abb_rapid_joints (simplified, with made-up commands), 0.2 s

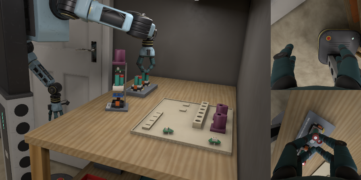R joints 70 38 -78 84 75 -88 75, 526 -186 967, -1 0 -100, 86 -51 -1, 13, tips 19 -15 131, 19 14 131, -19 6 127, -19 -6 128. L joints -9 38 -56 78 -161 43 -41, 182 249 588, 0 0 -100, 0 -100 0, 112, tips 19 66 131, 19 -66 131, -19 -66 131, -19 66 131. Torso joints 791. Base. Camera -372 -1151 1224, 63 73 -27, 77 -64 5
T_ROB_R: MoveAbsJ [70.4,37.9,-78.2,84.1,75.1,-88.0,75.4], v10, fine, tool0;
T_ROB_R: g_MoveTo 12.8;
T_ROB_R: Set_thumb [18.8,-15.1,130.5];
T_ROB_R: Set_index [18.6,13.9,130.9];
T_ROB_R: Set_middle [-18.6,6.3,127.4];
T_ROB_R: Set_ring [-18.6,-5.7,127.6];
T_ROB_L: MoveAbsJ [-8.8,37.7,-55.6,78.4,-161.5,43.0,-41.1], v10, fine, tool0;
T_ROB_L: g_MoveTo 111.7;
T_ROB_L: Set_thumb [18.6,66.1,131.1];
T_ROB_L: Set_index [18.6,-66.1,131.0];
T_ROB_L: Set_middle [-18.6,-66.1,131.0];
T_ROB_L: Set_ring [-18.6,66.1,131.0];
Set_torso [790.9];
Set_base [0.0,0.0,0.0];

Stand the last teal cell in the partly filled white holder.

T_ROB_R: MoveAbsJ [69.8,37.7,-78.4,83.7,74.7,-87.3,75.3], v30, fine, tool0;
T_ROB_R: g_MoveTo 0.5;
T_ROB_R: Set_thumb [18.8,-5.2,126.8];
T_ROB_R: Set_index [18.6,-2.9,123.9];
T_ROB_R: Set_middle [-18.6,-0.6,124.1];
T_ROB_R: Set_ring [-18.6,0.3,124.7];
Set_base [0.2,0.1,0.0];
